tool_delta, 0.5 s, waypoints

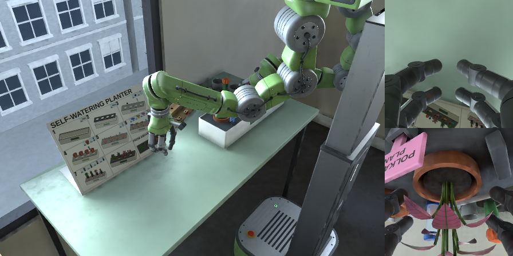R 289 814 1364, -17 81 55, -95 0 -30, 91, tips 18 -53 147, 18 53 146, -18 52 147, -18 -53 147. L -105 744 847, 0 100 0, -45 0 -89, 16, tips 19 16 147, 18 -16 146, -18 -16 147, -18 16 146. Base. Camera 1744, 0 61 79, 100 0 0

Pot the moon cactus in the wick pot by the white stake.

R500501456500500500499t500500500i500500500m500500500r500500500 L500500500500500500501t500500499i500500500m500500500r500500500 B500500500
